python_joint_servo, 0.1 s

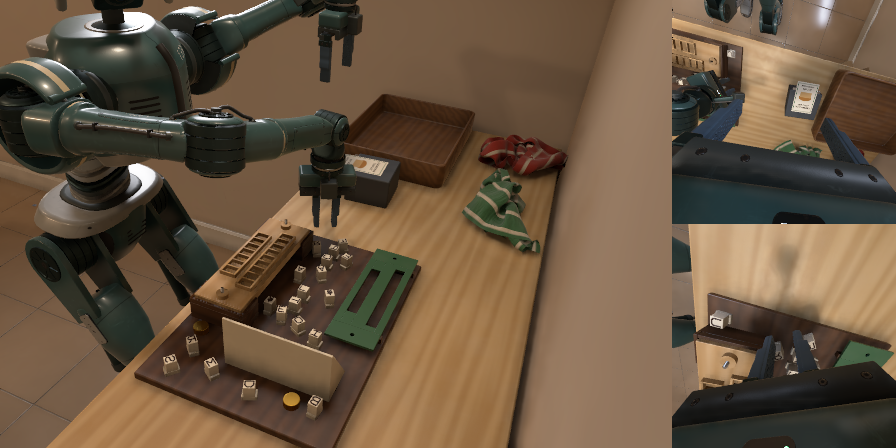R joints 94 -4 -105 79 -84 76 -37, 421 97 73, 1 0 -100, 87 49 1, 26. L joints 122 62 -87 112 -63 112 -124, 356 278 335, 0 0 -100, 0 100 0, 110. Torso joints 360. Base. Camera 781 -811 715, -29 78 -55, 92 38 6
right.servo_j([1.642, -0.068, -1.834, 1.383, -1.458, 1.320, -0.652])
right.gripper.move(0.026)
left.servo_j([2.130, 1.089, -1.526, 1.961, -1.100, 1.956, -2.170])
left.gripper.move(0.110)
torso.move(0.360)
base.move(0.000, 0.000, 0.000)

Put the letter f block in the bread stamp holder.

right.servo_j([1.621, -0.074, -1.828, 1.274, -1.447, 1.337, -0.821])
